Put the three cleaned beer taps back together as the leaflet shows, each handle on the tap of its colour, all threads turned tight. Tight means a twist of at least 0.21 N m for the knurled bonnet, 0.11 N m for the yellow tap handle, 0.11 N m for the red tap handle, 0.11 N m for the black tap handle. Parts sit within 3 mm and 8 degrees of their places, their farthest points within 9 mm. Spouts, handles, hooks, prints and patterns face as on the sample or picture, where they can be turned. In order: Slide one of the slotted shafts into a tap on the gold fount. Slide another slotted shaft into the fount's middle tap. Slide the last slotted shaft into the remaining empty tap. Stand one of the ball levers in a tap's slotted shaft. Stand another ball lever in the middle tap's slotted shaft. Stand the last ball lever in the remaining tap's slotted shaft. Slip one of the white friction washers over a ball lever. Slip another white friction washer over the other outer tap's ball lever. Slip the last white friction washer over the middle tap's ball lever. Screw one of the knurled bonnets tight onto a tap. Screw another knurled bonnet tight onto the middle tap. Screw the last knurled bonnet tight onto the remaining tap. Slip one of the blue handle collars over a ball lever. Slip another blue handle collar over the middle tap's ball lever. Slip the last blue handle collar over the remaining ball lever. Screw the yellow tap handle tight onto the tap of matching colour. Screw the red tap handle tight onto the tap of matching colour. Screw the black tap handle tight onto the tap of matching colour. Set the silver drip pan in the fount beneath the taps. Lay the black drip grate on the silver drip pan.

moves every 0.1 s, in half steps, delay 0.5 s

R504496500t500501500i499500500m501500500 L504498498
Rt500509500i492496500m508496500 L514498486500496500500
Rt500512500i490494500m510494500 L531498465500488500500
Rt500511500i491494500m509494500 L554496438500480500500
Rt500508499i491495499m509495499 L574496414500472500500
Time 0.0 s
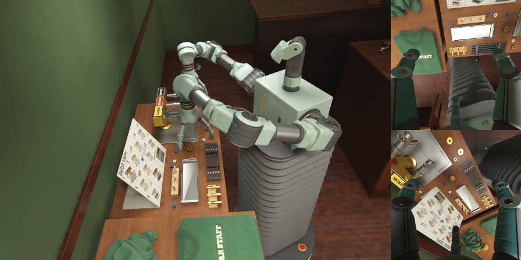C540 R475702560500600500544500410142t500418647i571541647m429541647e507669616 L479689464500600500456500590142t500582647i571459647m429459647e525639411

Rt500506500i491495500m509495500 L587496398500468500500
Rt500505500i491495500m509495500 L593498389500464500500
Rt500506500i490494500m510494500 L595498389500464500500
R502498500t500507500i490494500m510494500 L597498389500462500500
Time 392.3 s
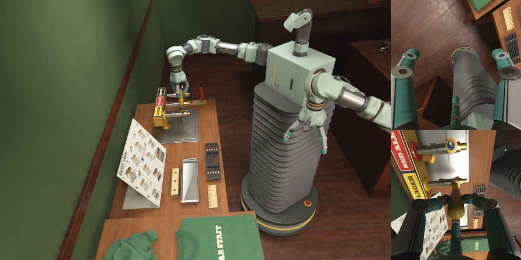C540 R458719589500600499577499436024t500480646i518509646m483510647e497672648 L591688449500600500400500503142t500582647i571459647m429459647e654656431

R502498502500638500500
R502496502500628500500
R504496502500610500500
R504496500500588500500
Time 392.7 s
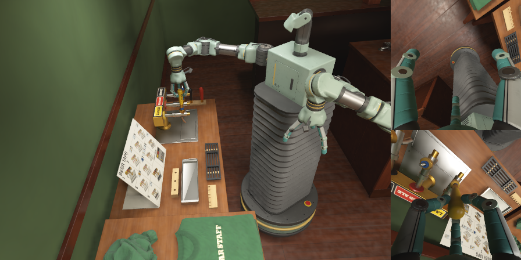C540 R458719589500600499496499400024t500480646i518510646m483509646e496676647 L591688449500600500400500503142t500582647i571459647m429459647e654656431

R502496500500556500500
hold
hold
hold
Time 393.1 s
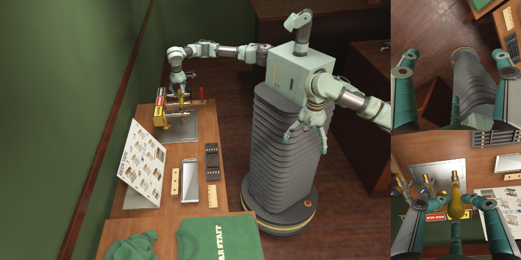C540 R458719589500600499436499423024t500480646i518510646m483509646e496679646 L591688449500600500400500503142t500582647i571459647m429459647e654656431

hold
hold
hold
hold
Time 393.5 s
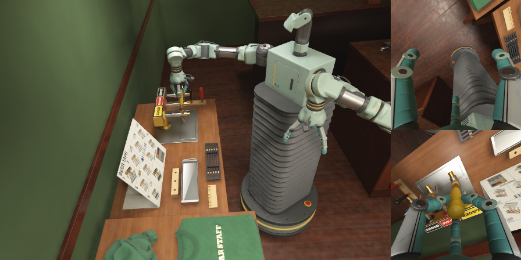C540 R458719589500600500416500446024t500480646i518510646m483509646e495681645 L591688449500600500400500503142t500582647i571459647m429459647e654656431

hold
R504496500
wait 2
Rt500509496i489494495m511493494
Rt500503499i497498499m503498499
Rt500499500i501500500m499500500
Rt500498500i502501500m498501500
Rt500497500i503502500m497501500
Rt500497500m497501500
hold
Ri501501500m498502500
R502498502500494500500t500499500
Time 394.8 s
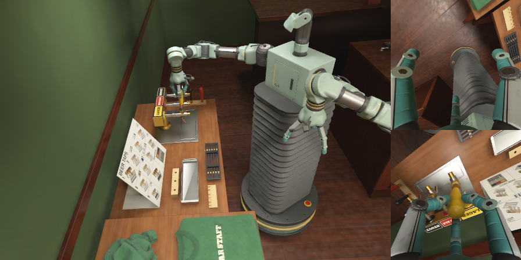C540 R458719589500600500415500447026t500479646i519510647m482510647e495681645 L591688449500600500400500503142t500582647i571459647m429459647e654656431

R502498502500464500500
R502498502500430500500
R502496502500396500500
R502496500498374500500
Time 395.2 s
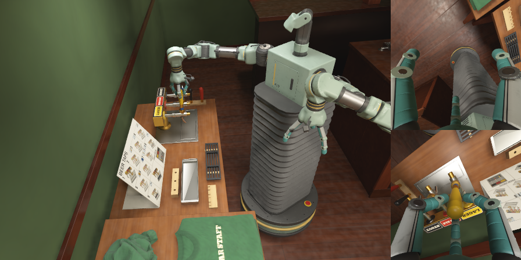C540 R458719589500600500415500447033t500475646i521512647m479511647e495681645 L591688449500600500400500503142t500582647i571459647m429459647e654656431

R502496500498360500500
R502498502500356500500
R502498502500354500500
R502498502500354500500
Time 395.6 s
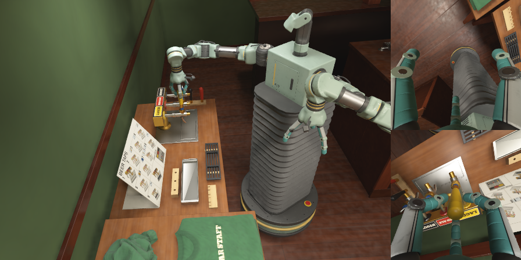C540 R458719589500600500425500434035t500475646i522512647m478513647e496680646 L591688449500600500400500503142t500582647i571459647m429459647e654656431

R502496502500352500500
R502498502500352502500
R502498502498352502500
R502498500498354500500
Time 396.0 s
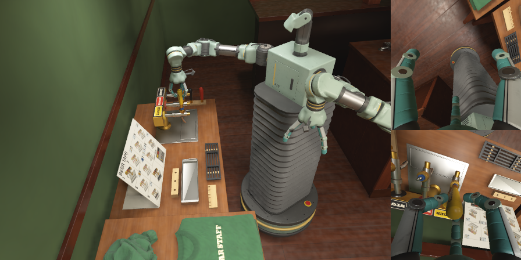C540 R458719589501600499488499401035t500474647i522512647m478513647e496676646 L591688449500600500400500503142t500582647i571459647m429459647e654656431

R502496500500354500500
R502496500500352500500
R502496500500352502500
R502498502500352500500
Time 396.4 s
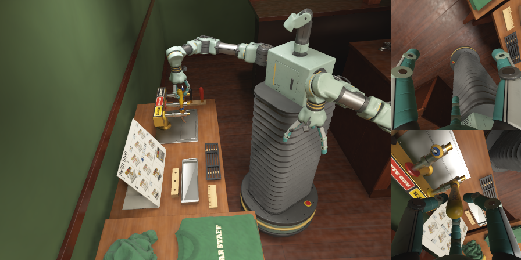C540 R458719589501600500565499424035t500474647i522512647m478513647e496672647 L591688449500600500400500503142t500582647i571459647m429459647e654656431

R502498502500352500500
R502498502500354500500
R502498502500354500500
R502496502500354502500
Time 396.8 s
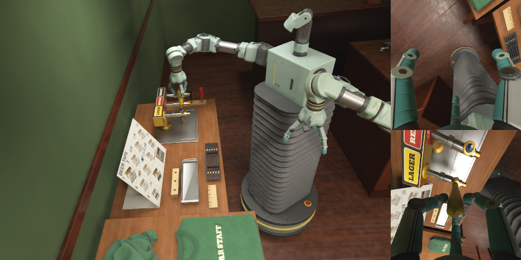C540 R458719589501600500600499495035t500474647i522512647m478513647e497669647 L591688449500600500400500503142t500582647i571459647m429459647e654656431

R502496502500352500500
R504496502500352500500
R502498502500352500500
R502498500498352500500
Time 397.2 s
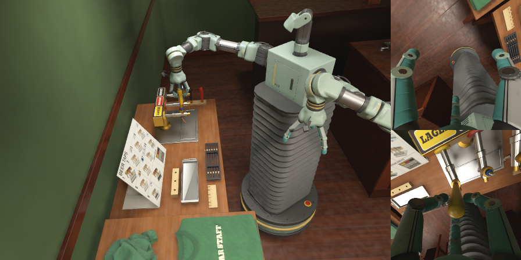C540 R458719589501600500571499570035t500474647i522512647m478513647e497666647 L591688449500600500400500503142t500582647i571459647m429459647e654656431

R502498500498352500500
R502496502500356500500
R502496502500368500500
R502496502500386500500
